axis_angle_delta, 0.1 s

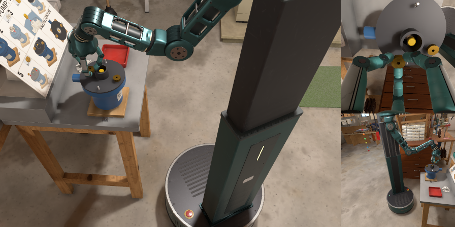R 312 427 231, 0 0 -100, -81 -59 0, 21, tips 0 -18 152, 16 9 152, -17 10 152. Base. Camera -533 507 1050, 54 -25 -81, -42 -91 0

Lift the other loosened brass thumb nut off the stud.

position: 4.2 0.2 -1.0; rotation: -0.01 0.00 -1.00 1.5; gripper: 0.6; thumb: 0.0 1.4 -0.7; index: -2.2 -1.2 -1.3; middle: 2.1 -1.2 -1.3
base: 0.0 0.0 0.0
